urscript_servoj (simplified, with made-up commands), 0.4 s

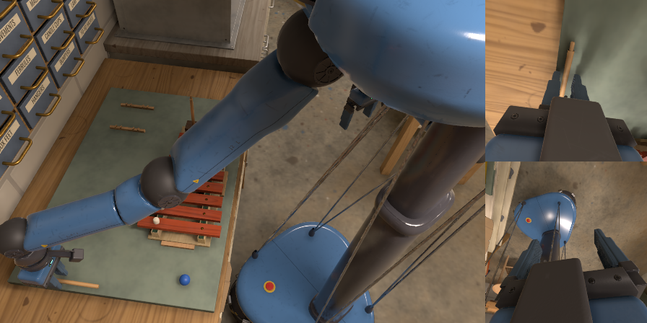R joints 4 -40 142 0 -102 1, 195 -223 127, 0 0 -100, -7 -100 0, 94. L joints 66 37 42 0 -79 -22, 301 722 37, 0 0 -100, 70 -71 0, 23. Torso joints 770. Base. Camera -204 589 930, 46 -40 -79, -61 -79 4
right: servoj([0.0618, -0.6946, 2.4699, -0.0026, -1.7732, 0.0090])
right: rq_move(0)
left: servoj([1.1583, 0.6481, 0.7309, -0.0031, -1.3797, -0.3804])
left: rq_move(194)
set_torso([0.770])
set_base([0.000, 0.000, 0.0000])

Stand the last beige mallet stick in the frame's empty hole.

left: servoj([1.1581, 0.6586, 0.6994, -0.0026, -1.3582, -0.3829])
left: rq_move(255)
